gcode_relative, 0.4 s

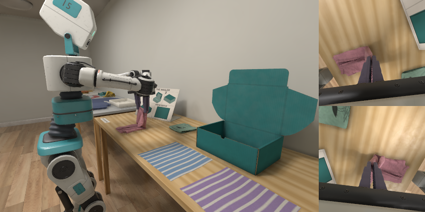R 500 -32 139, 5 10 -99, -99 -12 -6, 7. L 497 88 140, 5 -10 -99, 100 -8 6, 4. Base. Camera -30 -1043 405, 53 83 -20, 84 -54 0

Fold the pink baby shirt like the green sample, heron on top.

T1 G91 G1 X0.0 Y0.0 Z0.0 A0.0 B0.0 C0.0 S6.8
T2 G91 G1 X0.0 Y0.0 Z0.0 A0.0 B0.0 C0.0 S0.0
